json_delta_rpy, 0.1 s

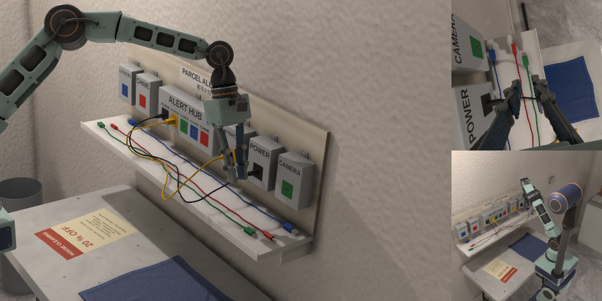R 562 -321 136, 1 -33 -95, -100 -4 0, 22. Base. Camera -378 -1409 835, 58 70 -41, 79 -61 7

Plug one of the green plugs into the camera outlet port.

{"arm": {"position": {"x": 1.2, "y": -8.1, "z": -12.7}, "rotation": {"roll": -0.2, "pitch": -0.1, "yaw": -0.8}}}
